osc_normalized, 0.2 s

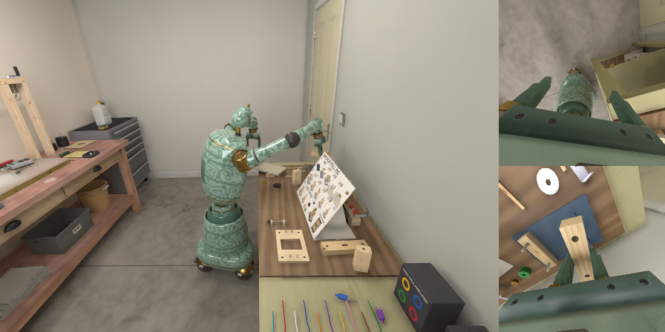R 706 -132 157, 22 -6 -97, 59 80 8, 29. L 337 332 102, -2 0 -100, 64 -77 -1, 110. Base. Camera -119 -1485 765, 20 89 -41, 97 -24 -5

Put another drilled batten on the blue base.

[0.059, 0.062, -0.154, -0.075, 0.008, 0.286, 1.00, 0.000, 0.000, 0.000, 0.000, 0.000, 0.000, -1.00, 0.000, 0.000, 0.000]
